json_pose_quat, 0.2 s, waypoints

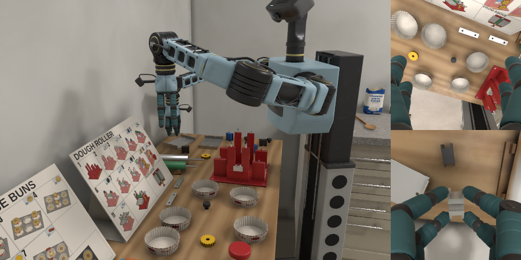R 489 -333 111, 0 0 -100, 21 98 0, 15, tips 19 -16 130, 19 16 131, -19 17 131, -19 -14 131. L 503 161 328, 0 0 -100, 0 -100 0, 112, tips 19 66 131, 19 -66 131, -19 -66 131, -19 66 131. Base. Camera 483 1147 612, -6 -95 -32, -100 7 -2
{"right": {"position": [0.489, -0.333, 0.111], "rotation": [0.001, 0.108, 0.994, 0.000], "gripper": 0.015, "thumb": [0.019, -0.016, 0.130], "index": [0.019, 0.016, 0.131], "middle": [-0.019, 0.017, 0.131], "ring": [-0.019, -0.014, 0.131]}, "left": {"position": [0.503, 0.161, 0.328], "rotation": [0.000, -1.000, 0.000, 0.001], "gripper": 0.112, "thumb": [0.019, 0.066, 0.131], "index": [0.019, -0.066, 0.131], "middle": [-0.019, -0.066, 0.131], "ring": [-0.019, 0.066, 0.131]}, "base": [0.000, 0.000, 0.000]}

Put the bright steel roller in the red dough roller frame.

{"right": {"gripper": 0.000, "thumb": [0.019, -0.013, 0.129], "index": [0.019, 0.011, 0.129], "middle": [-0.019, 0.010, 0.128], "ring": [-0.019, -0.008, 0.129]}, "base": [0.000, 0.001, -0.011]}
